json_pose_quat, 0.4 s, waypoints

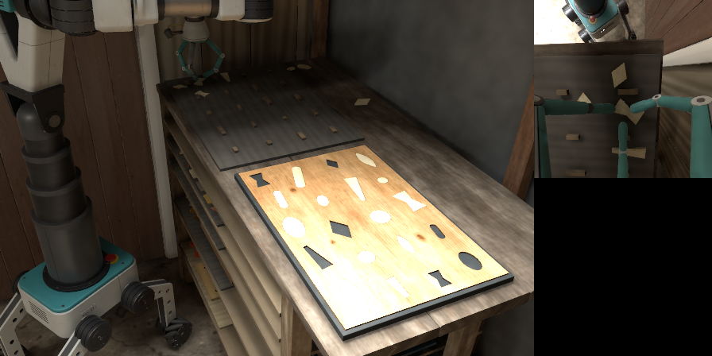R 505 -83 7, -3 -1 -100, 88 46 -3, 28, tips 0 -20 167, 18 10 167, -18 11 167. Base. Camera -651 -1197 716, 67 49 -56, 59 -81 0
{"arm": {"position": [0.505, -0.083, 0.007], "rotation": [0.011, -0.517, -0.856, 0.014], "gripper": 0.028, "thumb": [0.000, -0.020, 0.167], "index": [0.018, 0.010, 0.167], "middle": [-0.018, 0.011, 0.167]}, "base": [0.000, 0.000, 0.000]}

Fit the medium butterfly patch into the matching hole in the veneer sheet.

{"arm": {"position": [0.503, -0.084, -0.013], "rotation": [0.006, -0.513, -0.858, 0.017]}}
